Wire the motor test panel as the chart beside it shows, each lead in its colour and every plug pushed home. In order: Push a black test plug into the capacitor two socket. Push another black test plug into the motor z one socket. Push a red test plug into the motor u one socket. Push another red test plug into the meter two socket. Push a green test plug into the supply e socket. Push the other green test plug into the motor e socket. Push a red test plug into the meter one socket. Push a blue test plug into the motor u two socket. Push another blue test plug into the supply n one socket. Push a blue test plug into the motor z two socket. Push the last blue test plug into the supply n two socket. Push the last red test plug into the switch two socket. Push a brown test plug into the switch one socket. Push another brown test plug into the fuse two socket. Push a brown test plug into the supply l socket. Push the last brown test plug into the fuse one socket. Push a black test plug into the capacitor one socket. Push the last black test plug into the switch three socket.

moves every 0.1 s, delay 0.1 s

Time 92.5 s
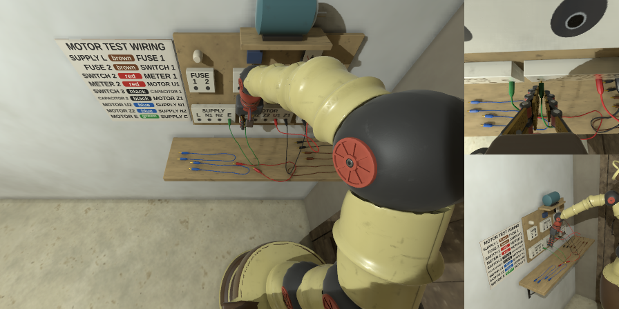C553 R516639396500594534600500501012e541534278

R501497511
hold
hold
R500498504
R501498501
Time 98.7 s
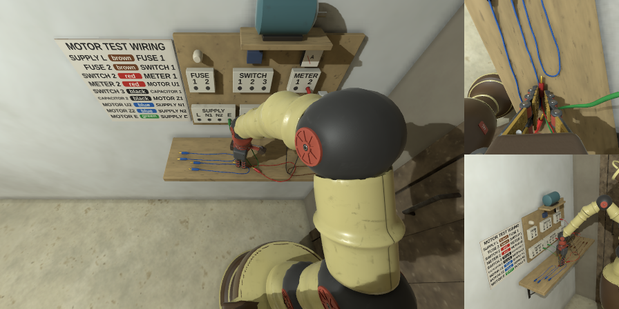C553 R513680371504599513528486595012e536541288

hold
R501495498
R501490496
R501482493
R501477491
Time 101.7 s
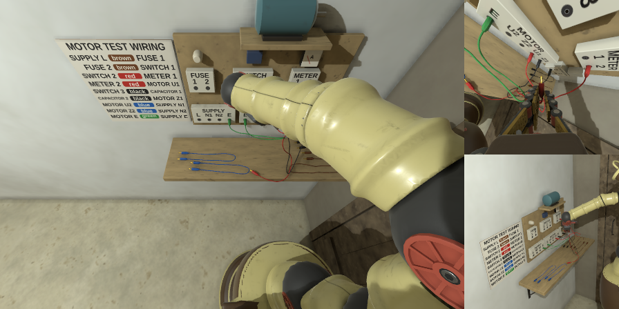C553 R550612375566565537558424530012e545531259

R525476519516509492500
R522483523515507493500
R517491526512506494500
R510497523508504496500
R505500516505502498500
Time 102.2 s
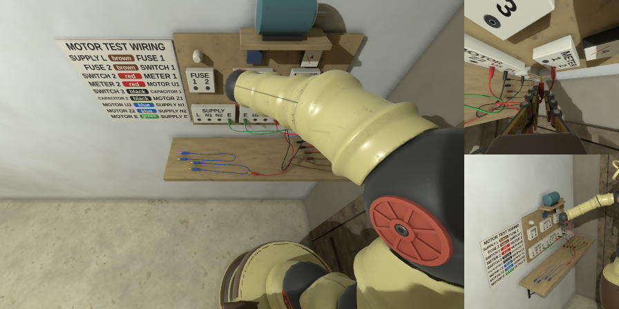C553 R561603386578548540551414503011e542533268

R503501506
hold
hold
hold
R501499500
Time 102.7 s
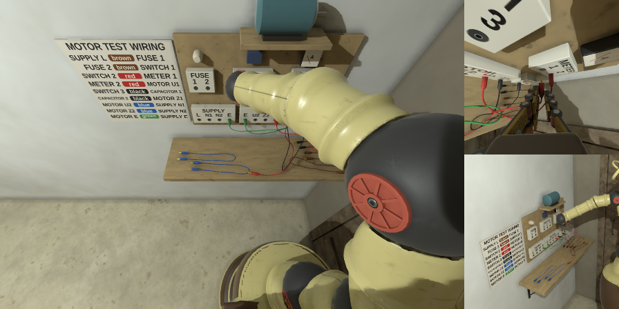C553 R561604389579546541550414500011e541534269

hold
hold
R501499499
hold
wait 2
R503497504499499499500
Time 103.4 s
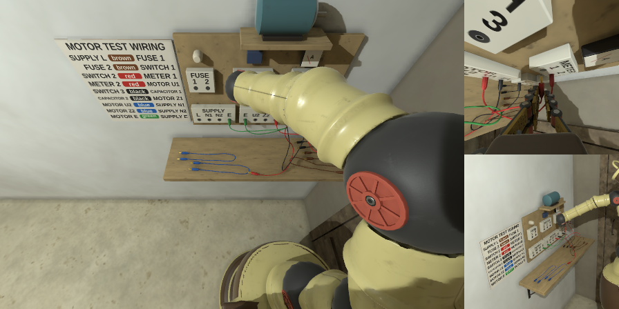C553 R561604389579546541550414500011e541534269

R505495509498499499500
R505496509
R503498505
R501498502
R500497502
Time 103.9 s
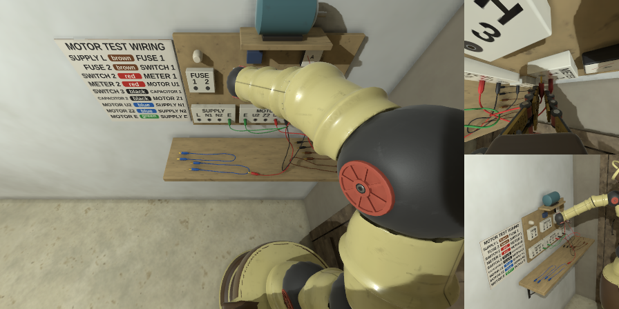C553 R562603393579546541549413502011e541534272

R499497503
R497496501
R496496500
R495495500
R494495501501498500500
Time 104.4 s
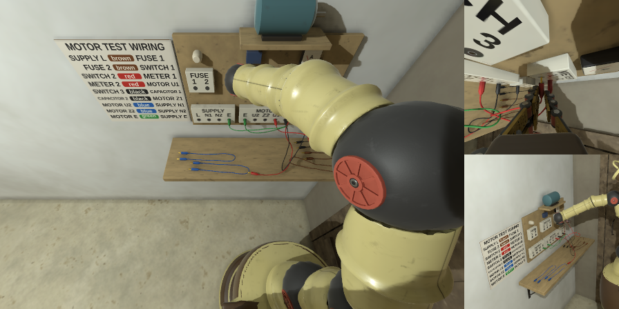C553 R561603393579546540549413502012e539534274

R493494501
R493494502
R494495503
R497496504
R498497505
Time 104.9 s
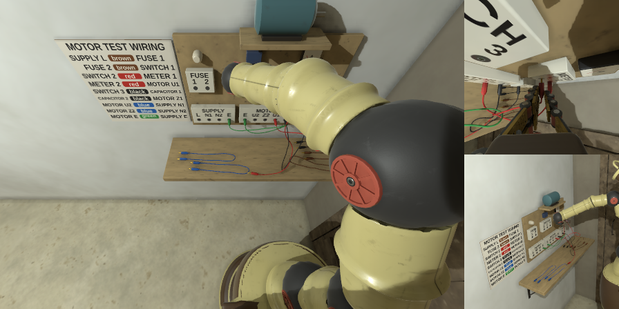C553 R559602394579546540549413502012e539534274

R499498507
R499498510
R500498510
R500498510
hold
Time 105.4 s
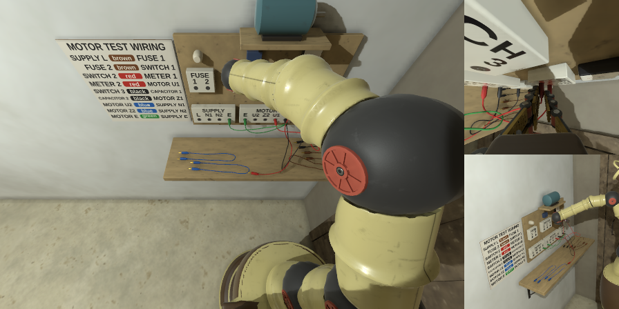C553 R559601397580546539549413502011e538535278

hold
R500499504
R501499501
hold
hold
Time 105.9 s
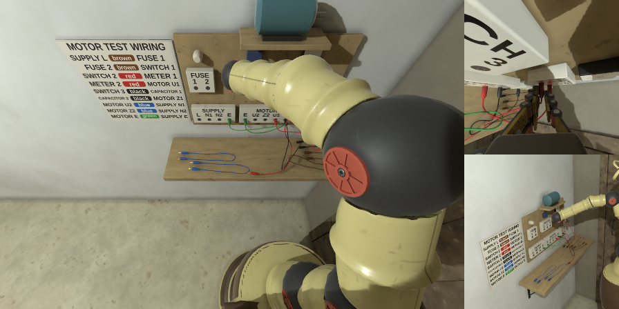C553 R559601397579546540549413502012e539535277

R500499501501499500515
R500499501501499500509
hold
R501499500
hold
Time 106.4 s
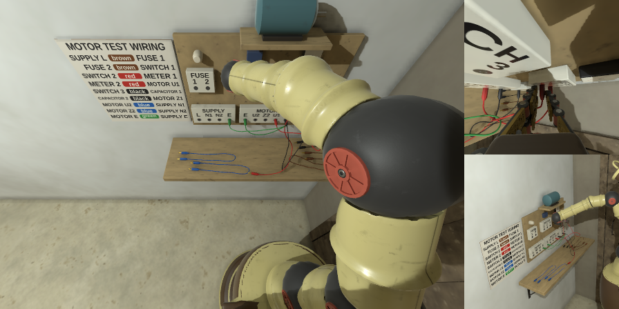C554 R559602397579545541549413502021e539535275

hold
R501498497
R495497495499499501500
R488495490498499501504
R477498484495498502500
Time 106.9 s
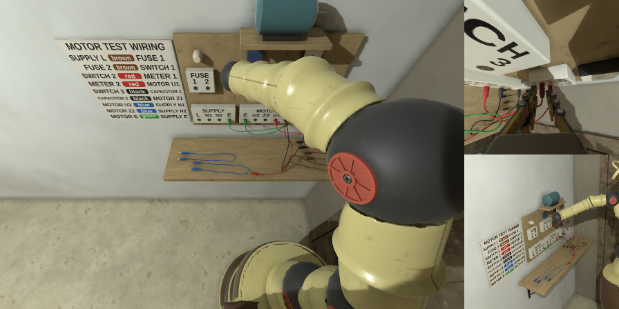C554 R556601395578546541550413503021e539534273

R468507482491496504500
R463520489487494505500
R462530496485492506500
R460535500484491507500
R457532499484491508500
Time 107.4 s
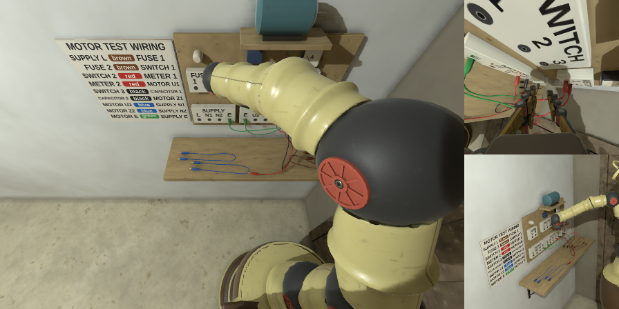C553 R538612390570561538555421527025e535535276

R454527497485491508500
R452523495485490508500
R450521494486489509500
R449519493486488509500
R448517493487488509500
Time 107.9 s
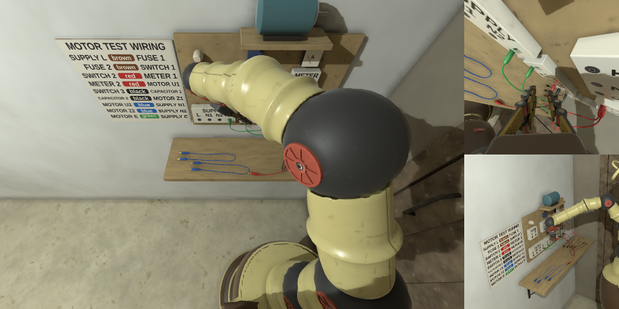C553 R512625388554578531556439556025e528537282

R447516492488488509500
R448516493488488510500
R449517493488487510500
R452518494489487510500
R454519495490486511500
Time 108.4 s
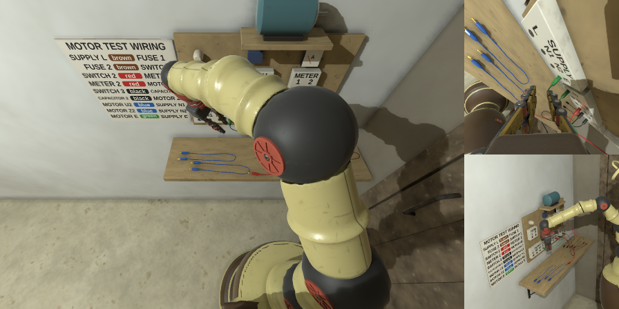C554 R486634385536591522549461578025e521540287

R457519497490486511500
R459520498491486511500
R462523500491486511500
R465524501492486512500
R469525503493486512500
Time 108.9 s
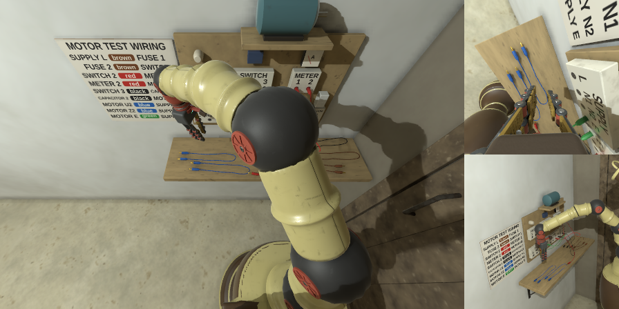C554 R465646384515598513533483593025e515545294

R472526503493485512500
R474529505494485512500
R476532506495486513500
R480535505496488512500
R485535504497489510500
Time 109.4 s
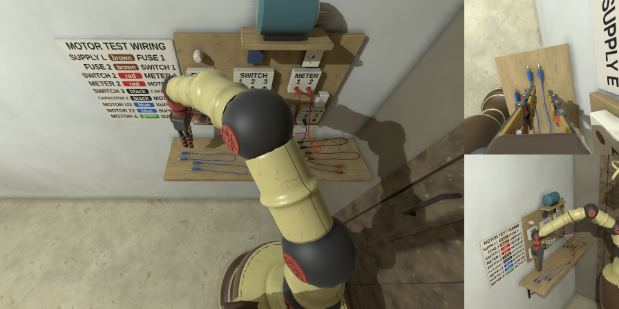C554 R452662386493600503511498599025e512552303

R491529502498492507500
R495519501500496504500
R499508500
hold
R501498499500500501500
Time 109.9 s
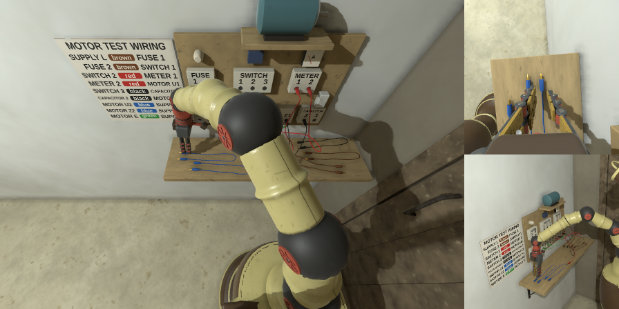C554 R449672387487599501503500600025e510556307

R501498500
hold
R501499500
R500503499500499500500
R499507499500498500500
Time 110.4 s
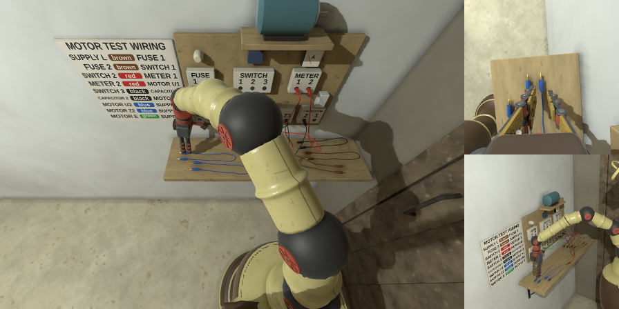C554 R448672387486599500503500600025e510557308

R498511499500498500500
R498512500500498501500
R499512500
R500509500
R500506499501500500500
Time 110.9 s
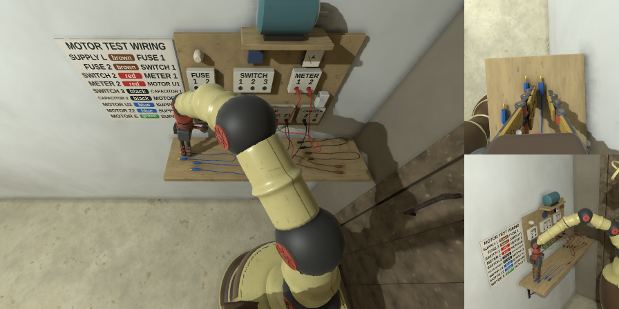C554 R447679387486599499500501600025e509560310

R500504499
hold
hold
hold
R501502499500500500476
hold
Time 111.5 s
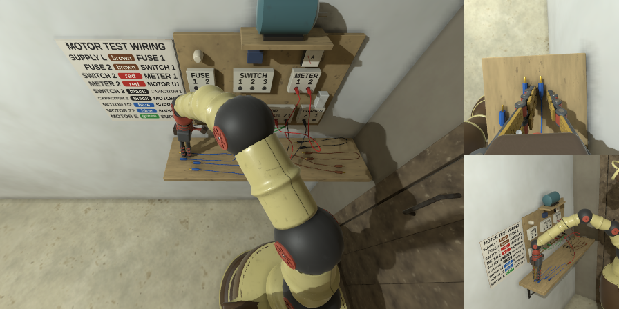C554 R447680388487599500500500600025e508560311

hold
hold
hold
hold
R501501500
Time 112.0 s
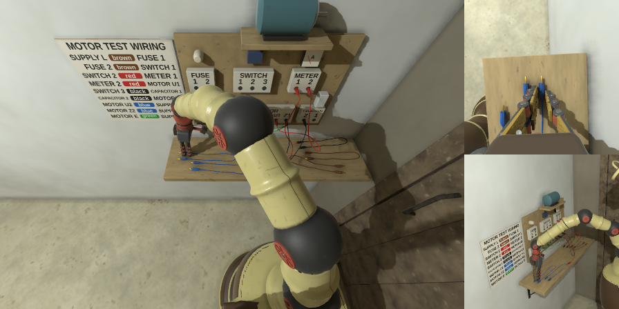C553 R447680388487599499500501600013e508560311

hold
hold
hold
hold
hold
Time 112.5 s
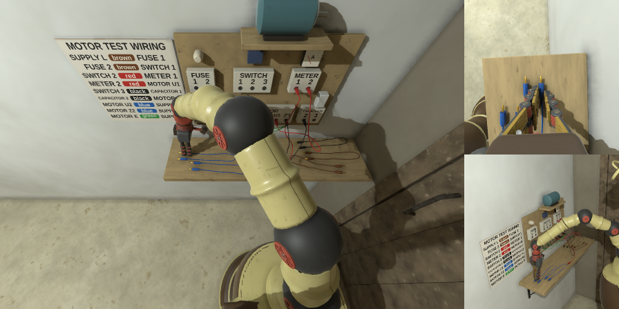C553 R447680388487599500500500600012e508560311

R503489499501502501500
R506476498501505500500
R510460495501510500500
R514454491502515499500
R517457490502518499500
R518465489502519499500
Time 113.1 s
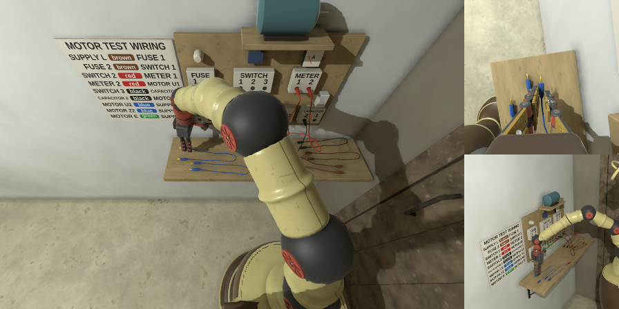C554 R451665385487599505517497598012e515550301

R520471490501520499500
R521472491502520499500
R523472491502520500500
R525472491502520500500
R527472491502520501500
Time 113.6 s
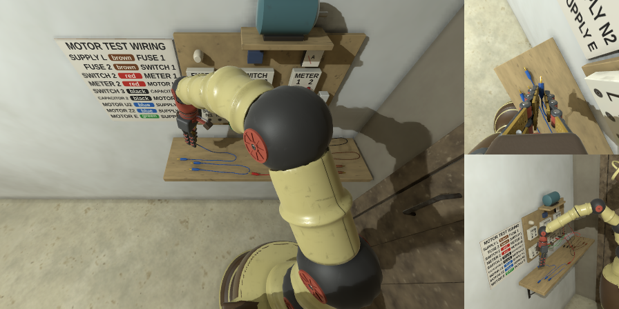C554 R461650381490599513550494586012e523541289

R529473492503520501500
R531473493503520501500
R533473494503520501500
R536474495503520502500
R538474496503520502500
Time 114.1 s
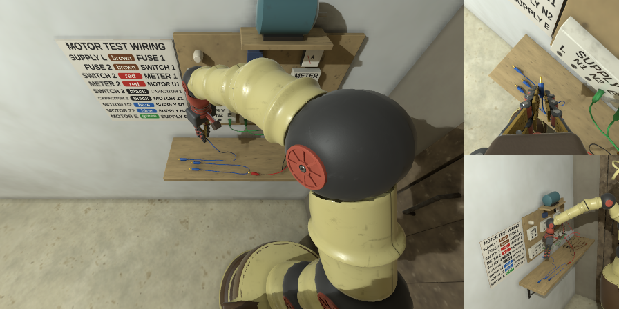C553 R477637378493597521578492562012e534534276

R541475497503520502500
R543475498503520502500
R546477501504520503500
R548479504504519504500
R552483510504518504500
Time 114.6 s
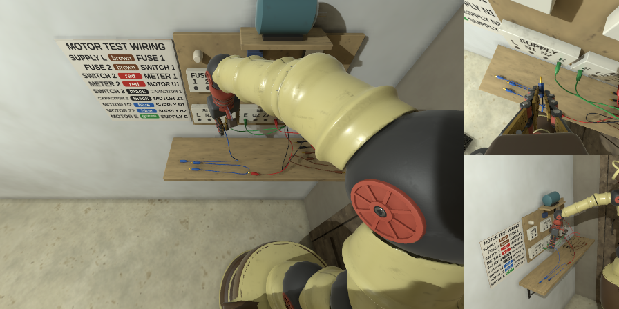C553 R498626378496596529595494531012e543531264

R554489514503517503500
R552499519503515502500
R546511521503511502500
R533525518502508501500
R521534512502505500500
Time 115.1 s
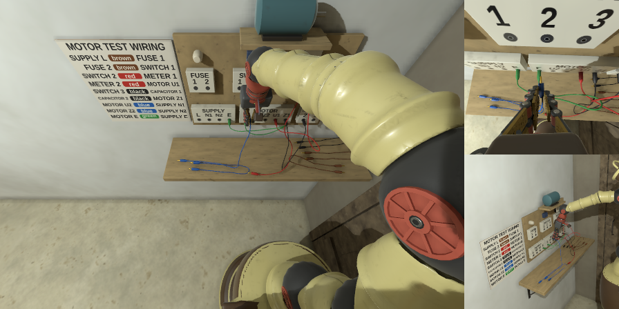C553 R523625387498594534600500506012e545531265

R510535506502503500500
R505529502501502500500
R502520500
R502514499
R501507499501500500500
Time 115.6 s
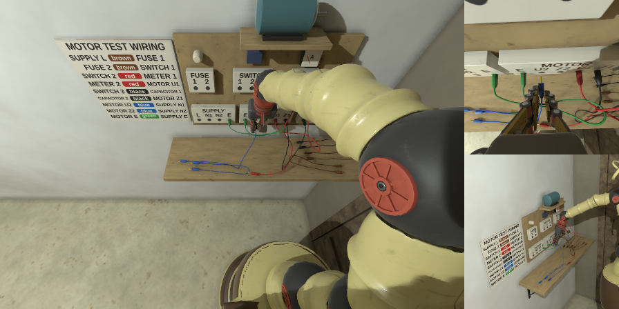C553 R527640390500594535600500501012e545533271

hold
hold
R501499499
R501499500
R502499504
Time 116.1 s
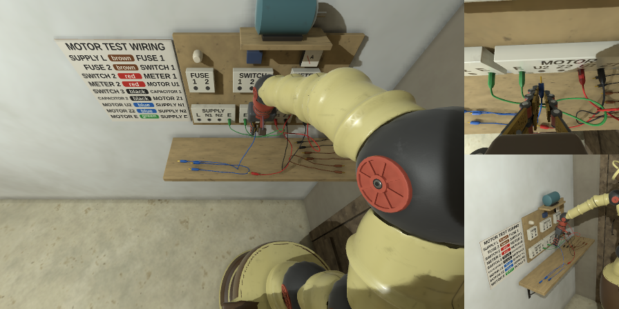C553 R527642390500593536600500501012e545534271

R503498507500500501500
R503498507
R502498505
R501498503
R501498503
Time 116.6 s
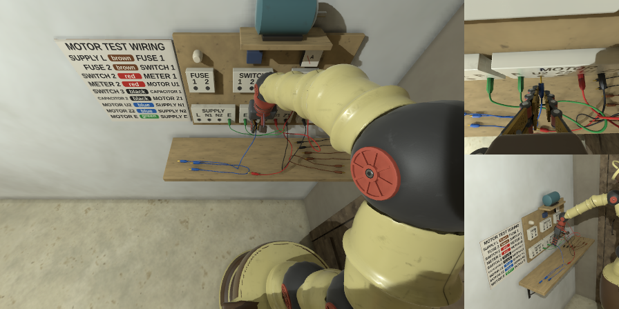C553 R527642392499593536600500501012e545534273

R501496503
R501494502
R501492503
R501491504
R501492505
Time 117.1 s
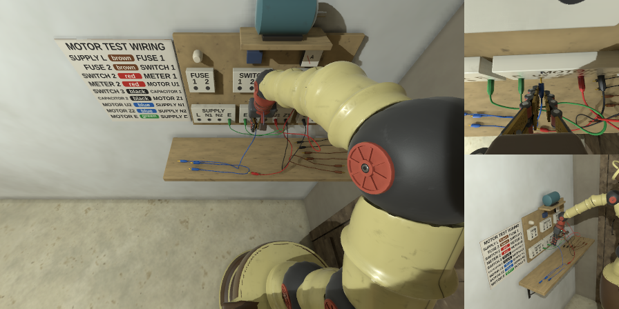C553 R527641394499594534600500501012e545534275

R501494507
R501497509
R501497510
R501497511
R501497511
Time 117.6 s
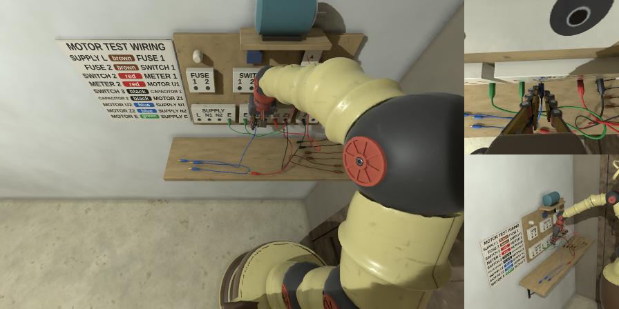C553 R527640397499594534600500501012e544535279

R500497509
R500498508
R500498505
R501499502
hold
